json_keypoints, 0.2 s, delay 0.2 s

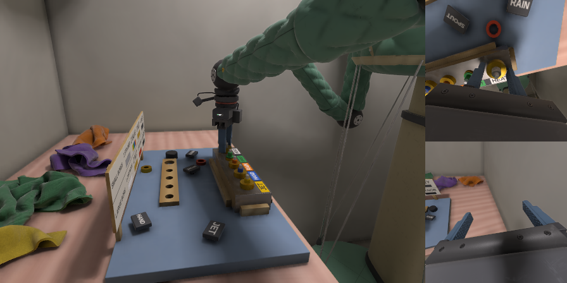R 595 -126 300, 93 -6 -37, 7 -94 34, 110. L 622 251 84, 0 0 -100, -23 -97 0, 47. Camera 577 941 322, 11 -94 -31, -99 -12 1
{"right": {"points": [483.5, -118.4, 344.2, 590.1, -65.0, 277.9, 599.3, -187.1, 321.7]}, "left": {"points": [622.4, 251.3, 203.9, 614.5, 218.5, 84.0, 629.6, 284.0, 83.9]}}

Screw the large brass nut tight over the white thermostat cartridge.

{"right": {"points": [483.5, -118.4, 344.2, 590.2, -64.9, 277.9, 599.3, -187.0, 321.6]}, "left": {"points": [622.7, 251.0, 203.4, 643.9, 225.5, 83.4, 601.4, 276.8, 83.5]}}
